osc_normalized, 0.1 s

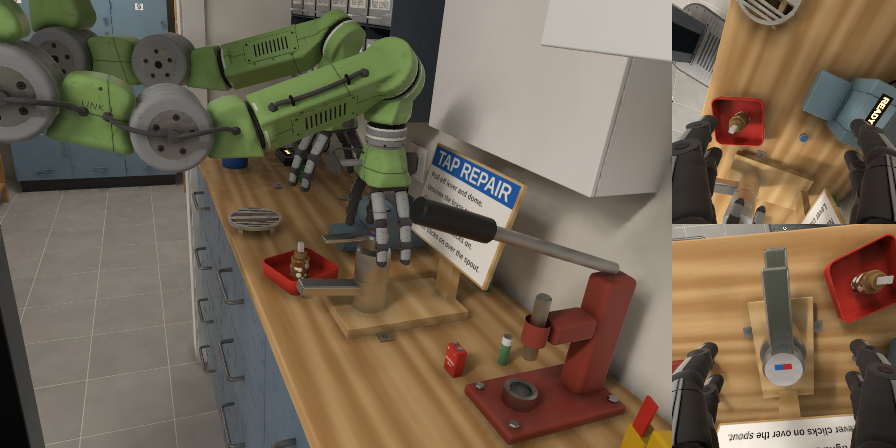R 584 -96 145, 1 1 -100, -13 99 1, 126, tips 19 -74 147, 18 74 147, -18 74 147, -18 -74 147. L 541 122 175, 0 0 -100, 84 54 0, 126, tips 18 74 147, 18 -74 147, -18 -74 147, -18 74 147. Base. Camera 379 -820 477, 17 90 -39, 98 -16 6

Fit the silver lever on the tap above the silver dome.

[-0.002, 0.001, 0.007, 0.000, 0.000, 0.000, -1.00, 0.000, 0.000, 0.000, 0.000, 0.000, 0.000, 0.000, 0.000, 0.000, 0.000, 0.000, 0.000, 0.000, 0.000, 0.000, 0.000, 0.000, 0.000, -1.00, 0.000, 0.000, 0.000, 0.000, 0.000, 0.000, 0.000, 0.000, 0.000, 0.000, 0.000, 0.000, 0.000, 0.000, 0.000]
